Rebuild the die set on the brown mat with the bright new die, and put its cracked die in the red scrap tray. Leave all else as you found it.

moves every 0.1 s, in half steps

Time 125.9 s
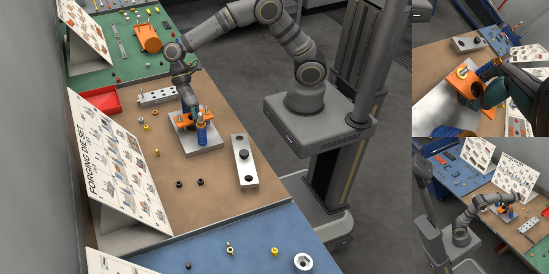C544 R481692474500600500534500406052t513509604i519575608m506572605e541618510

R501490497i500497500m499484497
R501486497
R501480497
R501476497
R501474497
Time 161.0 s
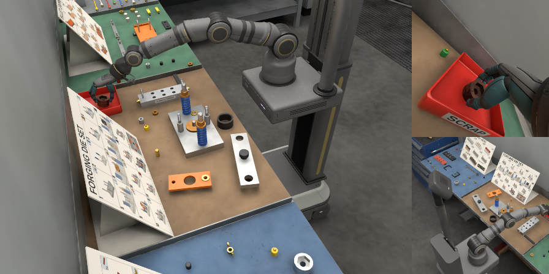C544 R392702516475597495406474480040t513510605i521562606m505563606e503647540

R501500502t501499500i500502500m500502500
Rt500498500i500502500m500502500
Rt500495500i500507500m500506500
Rt499493500i500509500m500509500
Rt499497500m501507500
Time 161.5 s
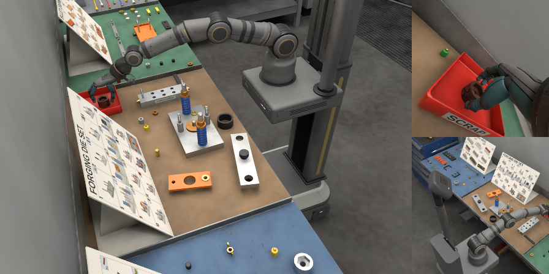C544 R392702516475597495406474480054t513504605i521570606m505571606e503647540

Rt500501500i499504500
Rt500502500
R500488500t500502500
R500466500
R500444500
R501430502
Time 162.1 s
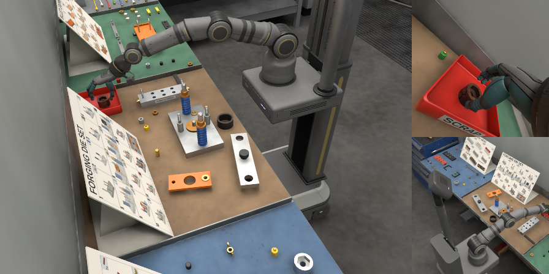C544 R392698516475597495406474480054t513506605i520572606m506573606e504646540

R511418506500504500500
R531406514499510498500
R557394524499518498500
R582388535498528496500
R600388544497534495500
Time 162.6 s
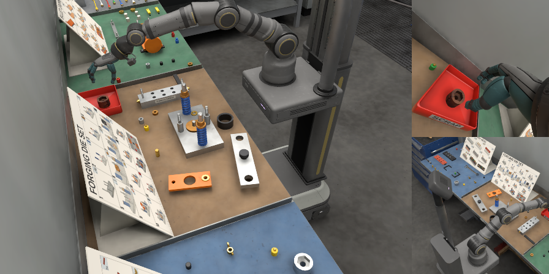C544 R399679519475597496404475488054t513506605i520573606m506573606e513631539

R610388548497540493500
R603404547497550493500
R587426539494564492500
R564452530491578491500
R546468523490588492500
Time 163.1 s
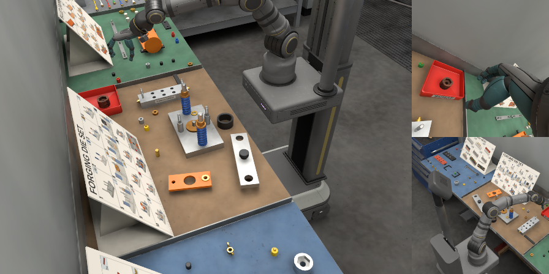C544 R419662527479598500405479524054t513506605i520573606m506573606e532616532

R534478517490592493500
R531484514490594493500
R534488515489596496500
R543494517489596496500
R560498525488596499500
